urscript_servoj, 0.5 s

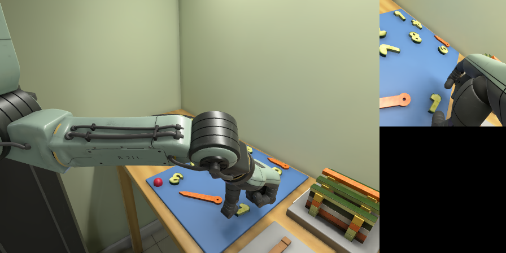R joints -13 -12 106 26 -65 -45, 430 179 896, 1 2 -100, 60 80 2, 32, tips 21 21 131, 21 92 133, 8 52 89, -14 49 80. Torso joints 827. Base. Camera 415 -185 1270, -28 85 -44, 95 32 0
servoj([-0.2212, -0.2068, 1.8473, 0.4574, -1.1406, -0.7875])
rq_move(184)
set_thumb([0.021, 0.021, 0.131])
set_index([0.021, 0.092, 0.133])
set_middle([0.008, 0.052, 0.089])
set_ring([-0.014, 0.049, 0.080])
set_torso([0.827])
set_base([0.000, 0.000, 0.0000])

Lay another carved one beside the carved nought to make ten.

servoj([-0.2278, -0.2047, 1.7683, 0.4649, -1.0686, -0.8174])
rq_move(187)
set_index([0.021, 0.091, 0.132])
set_middle([0.008, 0.052, 0.090])
